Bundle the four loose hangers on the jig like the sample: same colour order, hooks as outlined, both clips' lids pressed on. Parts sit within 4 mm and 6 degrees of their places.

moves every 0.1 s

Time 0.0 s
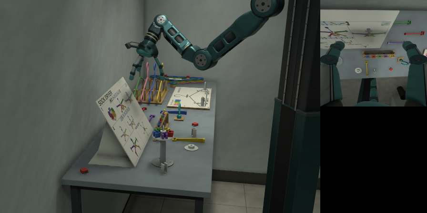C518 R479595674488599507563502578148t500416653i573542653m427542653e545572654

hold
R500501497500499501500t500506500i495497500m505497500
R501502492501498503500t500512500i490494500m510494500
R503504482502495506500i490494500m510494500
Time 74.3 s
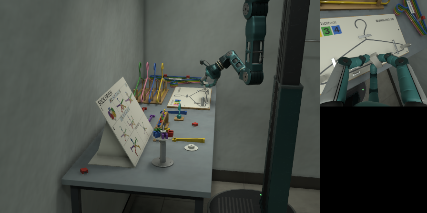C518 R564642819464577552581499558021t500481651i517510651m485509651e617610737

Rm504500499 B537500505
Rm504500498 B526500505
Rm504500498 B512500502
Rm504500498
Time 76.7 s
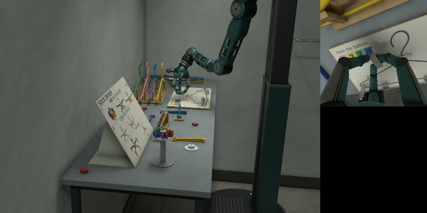C518 R529655813498600494584505553021t500481651i517510652m485509651e584605772

R498517498m505500499
R500512500m504500499
R501508500t500503499i493497497m504500499
R500505500t500501499i497498498m502500499
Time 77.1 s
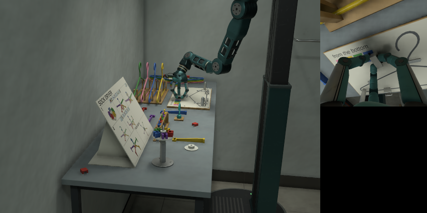C518 R528661812499600492585505553021t500481651i517510652m485509652e583604773

Rt500499500i501500500m499500500
Rt500499500m499501500
Rt500498500i501501500m498501500
Rt500498500i502501500m498501500
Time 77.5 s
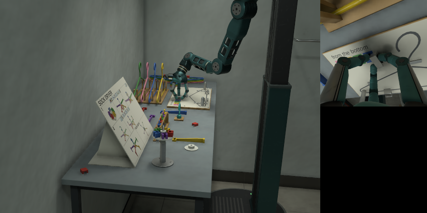C518 R528661812499600492585505553024t500480651i519511652m484509652e583604773

Rt500496500i503502500m496502500
Rt500494500i505503500m493504500
Rt500494501m493504501
hold
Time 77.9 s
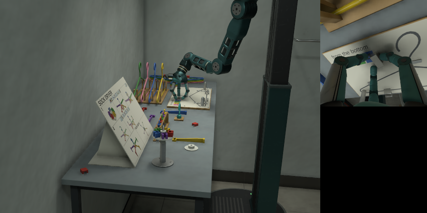C518 R528661812499600492585505553035t500474652i523513652m478512652e583604773

Ri501501501
R500496500
R500489500t500501500m501499500
R500483500i499499500
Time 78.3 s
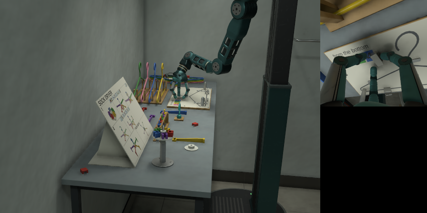C518 R528659812499600493585505553039t500472652i524514653m476514652e583604773

R500479500499501500500t500503499i495497498m505497498
R502481501498502503500t500503500i497498500m503499500
R504488502497503508500i497498499m503498499
R508492503495505514500t500499501i501501501m499501501
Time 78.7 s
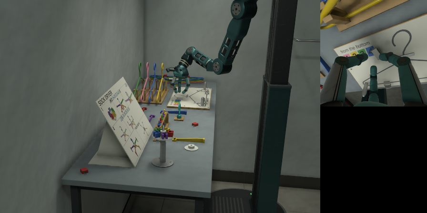C518 R529652813493599490586511551032t500476652i521512652m480512652e585605773

R511493504493508520500t500501500i499499500m501500500
R514493504492512525500t500504498i495497498m505497498
R516495503491514528500t500501500i499500500m500500501
R517500502492516529500m499501501
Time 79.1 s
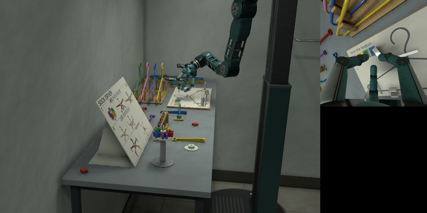C518 R533649814462591484583541536027t500477651i519511651m482511651e595608767

R516505501492517528500
R513510500494517523500
R509514499496516517500
R504514498497511511500
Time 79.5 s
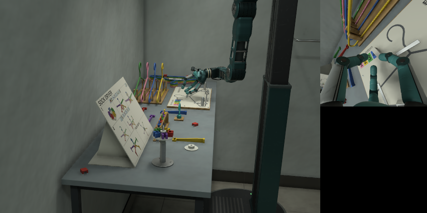C518 R538651815427568490567573511031t500476652i520512652m480512653e601610758

R499512499499507506500
R498507500
R499503499500501500500
hold
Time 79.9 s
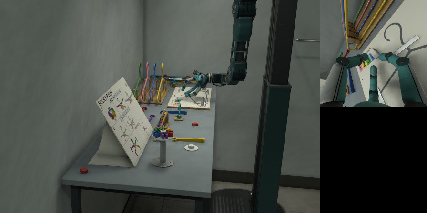C518 R538655814421561496561579504031t500476652i520512652m479512653e602610756

hold
hold
R497502501500498500500
R493505501500497500500
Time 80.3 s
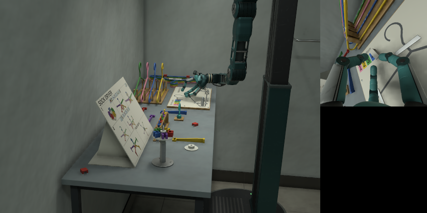C518 R537655814421561494561579505031t500476652i520512652m479512653e602610757

R490507501499497500500
R488508501499497500500
R489508501500497500500
R490508500
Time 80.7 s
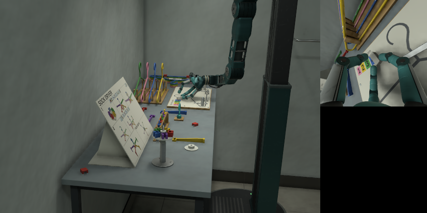C518 R532659815422561491561579507031t500476652i520512652m479512653e600609762

R492506499
R494505499
R497503499
hold
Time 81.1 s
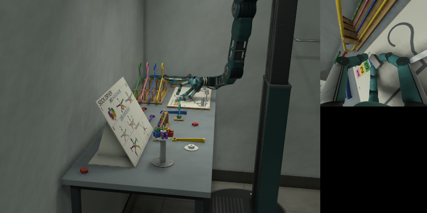C518 R530661814422561491561579507031t500476652i520512652m480512653e599609764

hold
Rt500503500i498499500m503499500
Rt500505500i496498500m504497500
hold
Rt500505500i496498500m505497500
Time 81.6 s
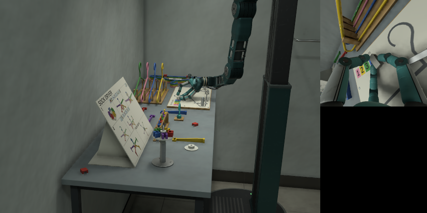C518 R530661814422561491561579507023t500481652i517510652m483510653e599609763

Rt500505500i496498500m505497500
Ri496498500
Rt500501500i499499500m502499499
Rt500504498i494497497m506496496
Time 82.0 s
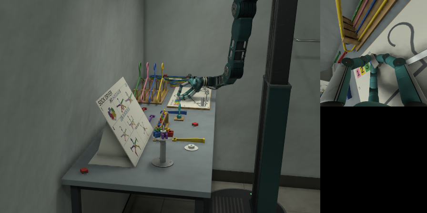C518 R530661814422561491561579507016t500485652i515509653m486508653e599609763

R500499500t500507497i491495495m510494495
R500495500t500508496i489494494m511494494
R500490500
R500484500
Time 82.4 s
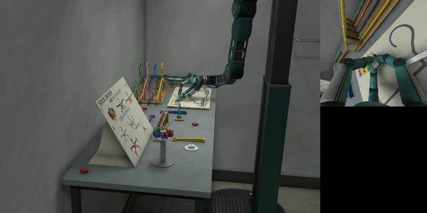C518 R530658814422561491561579507010t500491649i514508652m488507652e599609762

R500480500t500502499
R500482500
R500487500
R499493500
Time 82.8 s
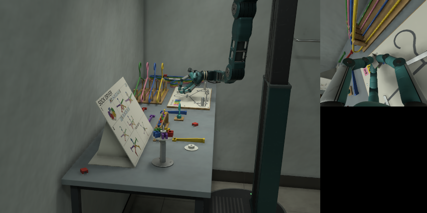C518 R530651814422562491561579507010t500491649i514508652m488507652e600610759

hold
R500500500
hold
hold
R503498500500499497500
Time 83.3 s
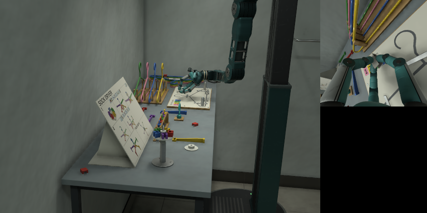C518 R530651814422562490561579507010t500491649i514508652m488507652e600610759

R506496500501497493500
R512492500501495487500
R518488500501494481500
R522487499502493474500
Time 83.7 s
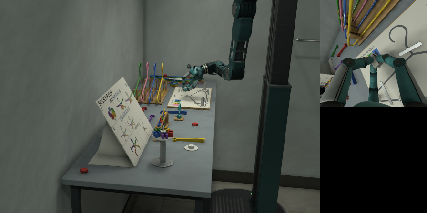C518 R537647814440578486577562514010t500491649i514508652m488507652e600610760

R525488497502494468500
R525489496502499466500
R525491495502503465500
R524496493503507465500
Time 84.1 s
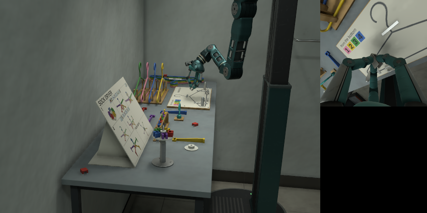C518 R549644812486598489598515515010t500491649i514508652m488507652e598609762

R524501492504509465500
R524507490504510465500
R524511490504511466500
R522515491504509470500
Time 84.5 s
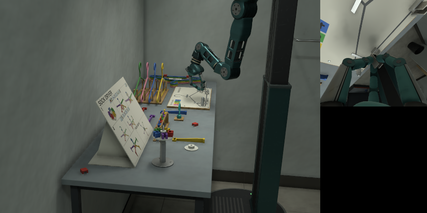C518 R561647808535593493594465499010t500491649i514508652m488507652e594609761

R519516493504506476500
R513515495503504484500
R507512497502502491500
R503507499
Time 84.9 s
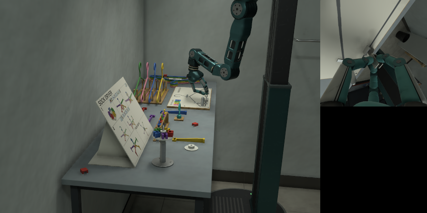C518 R567653806554584494584446493010t500491649i514508652m488507652e592609759

hold
hold
hold
hold
R500502501500502502500
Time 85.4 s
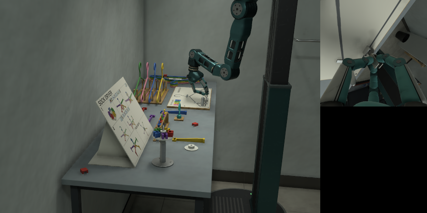C518 R567653806554584494584446493010t500491649i514508652m488507652e592609759

R500505501500503503500
R501507500500503502500
R501507500
R500508500
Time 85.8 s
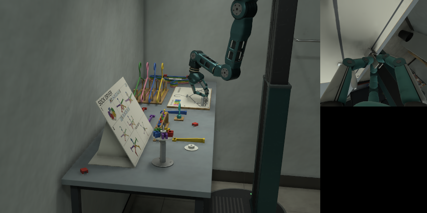C518 R567656806551585492585448490010t500491649i514508652m488507652e593609759

R500508500
R500506500
hold
hold
